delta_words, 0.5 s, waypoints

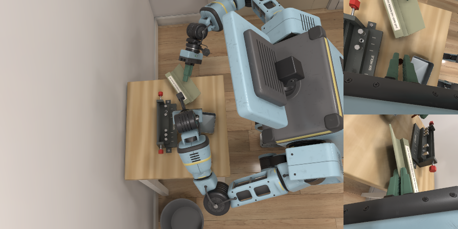R -123 1352 644, -28 49 -83, -50 -81 -31, 3. L -109 1305 471, -1 87 48, 100 0 2, 10. Base. Camera 1392, -13 93 33, 99 14 0

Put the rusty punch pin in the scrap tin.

R up 1 tipaway 0 close 3 L right 65 down 9 near 16 tipnear 14 tipright 1 close 10 B500500500
